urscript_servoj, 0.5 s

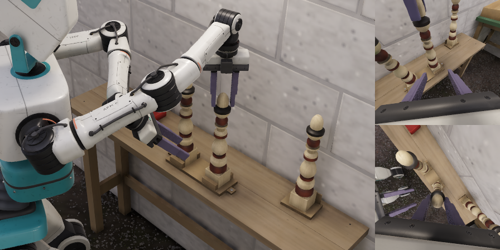R joints 110 5 -95 38 -75 103 -34, 593 -97 322, 0 -1 -100, 93 -37 0, 45. L joints 96 -3 -100 108 -132 91 108, 457 -104 193, 72 -10 -69, -13 -99 0, 68. Torso joints 299. Base. Camera -67 -1340 1256, 33 74 -59, 92 -39 2
servoj([1.9183, 0.0785, -1.6652, 0.6694, -1.3062, 1.8027, -0.5875]) # right
rq_move(166) # right
servoj([1.6764, -0.0584, -1.7466, 1.8864, -2.3073, 1.5876, 1.8769]) # left
rq_move(119) # left
set_torso([0.299])
set_base([0.000, 0.000, 0.0000])

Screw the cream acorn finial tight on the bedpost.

servoj([1.8976, 0.0895, -1.6044, 0.6848, -1.3619, 1.8171, -1.7609]) # right
